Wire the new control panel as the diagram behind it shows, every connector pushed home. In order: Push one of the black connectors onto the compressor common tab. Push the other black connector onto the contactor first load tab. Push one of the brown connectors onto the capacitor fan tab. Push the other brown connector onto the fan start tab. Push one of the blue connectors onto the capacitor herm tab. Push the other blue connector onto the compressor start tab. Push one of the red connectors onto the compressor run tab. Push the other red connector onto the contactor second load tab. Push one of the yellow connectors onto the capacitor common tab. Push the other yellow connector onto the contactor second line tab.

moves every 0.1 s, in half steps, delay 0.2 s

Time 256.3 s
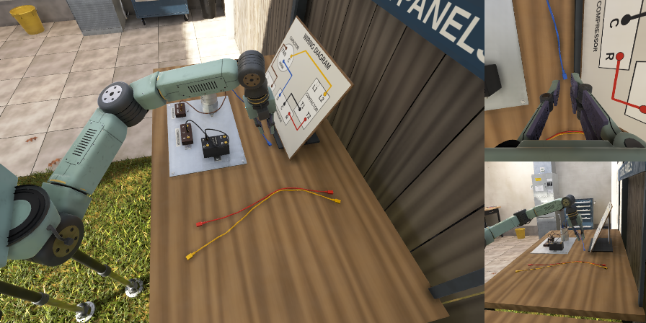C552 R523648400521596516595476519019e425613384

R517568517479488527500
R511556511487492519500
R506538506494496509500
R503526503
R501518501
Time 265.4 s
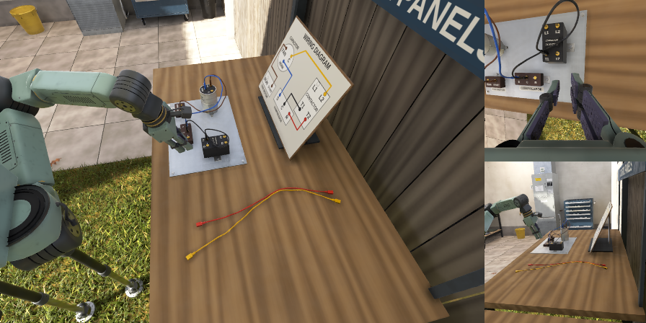C552 R462642369522594525521521405020e366600380

R523516377484504496500e577512525
R519518381484504493500e564500512
R513516390484504493500e567512515
R507512407484502493500e565524516
R505510432489502494500e547514509
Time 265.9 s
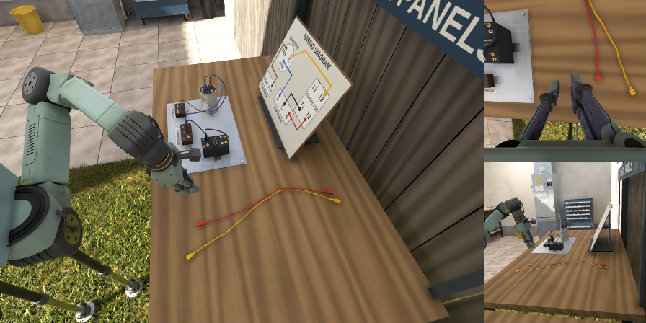C552 R468646336524596515519510402020e387600384

R502506458493502496500
R501502479
hold
hold
R501502501499500501508
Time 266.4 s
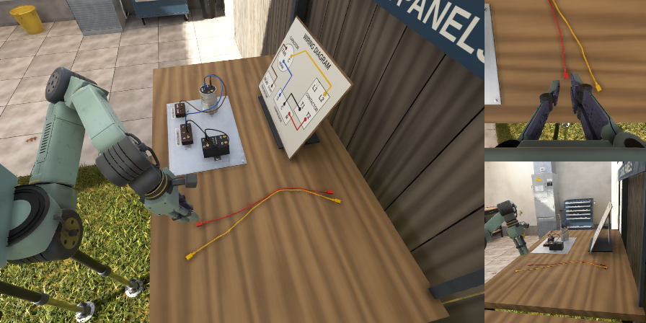C552 R469648322527596508518503402020e394601385

R510514504496494510500
R520530505492488520500
R528548508488484530500e561510501
R531560511488482533500e578542509
R524556507492488526500e564544509
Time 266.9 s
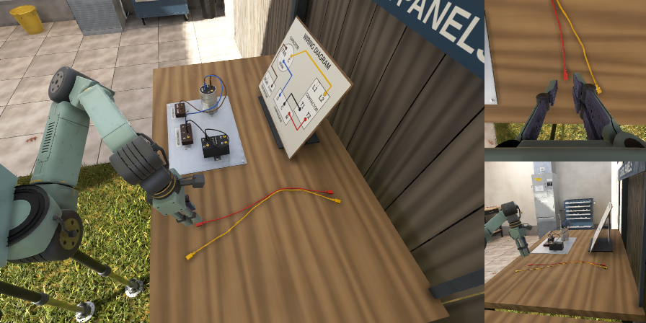C552 R472653323517599505524501403028e401602385

R513544504497494514500e535528504
R504528501499496504500e510512501
R500518500500498500500e501506501
R500510500
hold
